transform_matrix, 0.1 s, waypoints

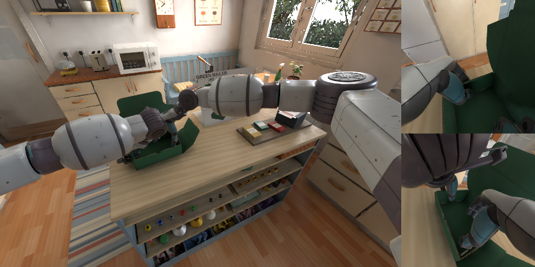R 792 -49 76, -7 13 -99, 63 78 5, 69, tips 21 8 153, 30 98 155, 6 98 154. L 775 95 39, 37 -2 -93, 9 -99 6, 3, tips 23 -49 151, 29 -72 153, 6 -72 153. Base. Head -19 38. Camera 206 -27 550, 75 -26 -61, -33 -95 0
right matrix: -0.775 0.628 -0.074 0.792 0.617 0.777 0.126 -0.049 0.137 0.052 -0.989 0.076; gripper: 0.069; thumb: 0.021 0.008 0.153; index: 0.030 0.098 0.155; middle: 0.006 0.098 0.154
left matrix: 0.924 0.094 0.371 0.775 0.108 -0.994 -0.017 0.095 0.367 0.056 -0.928 0.039; gripper: 0.003; thumb: 0.023 -0.049 0.151; index: 0.029 -0.072 0.153; middle: 0.006 -0.072 0.153
base: 0.000 0.000 0.000
head: -0.332 0.661

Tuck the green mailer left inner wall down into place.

right matrix: -0.755 0.651 -0.081 0.797 0.637 0.756 0.151 -0.047 0.160 0.062 -0.985 0.024; gripper: 0.063; thumb: 0.021 0.016 0.153
left matrix: 0.926 0.098 0.365 0.777 0.117 -0.993 -0.028 0.096 0.359 0.068 -0.931 0.030; gripper: 0.000; thumb: 0.025 -0.075 0.139; index: 0.029 -0.053 0.146; middle: 0.006 -0.065 0.149
base: 0.000 0.000 -0.001
head: -0.318 0.664
